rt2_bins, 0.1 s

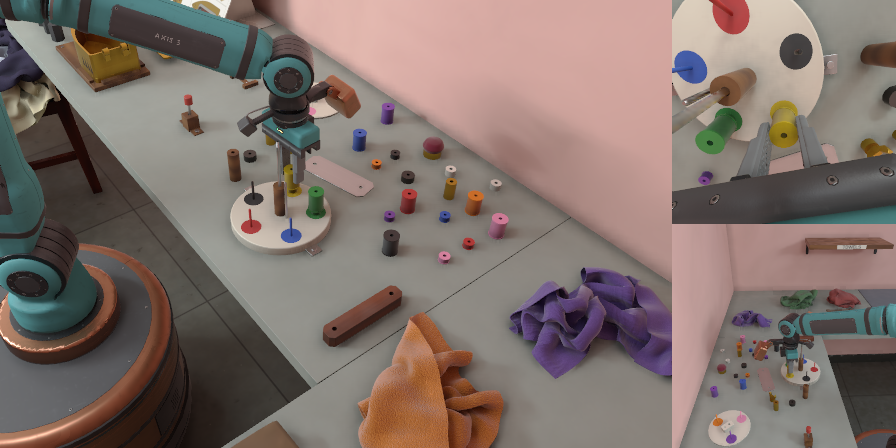R 518 -289 65, 0 0 -100, -14 99 0, 28. Base. Camera 28 -1089 817, 44 58 -69, 82 -58 3

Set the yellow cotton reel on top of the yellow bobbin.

0 128 128 128 128 128 128 255 128 128 128
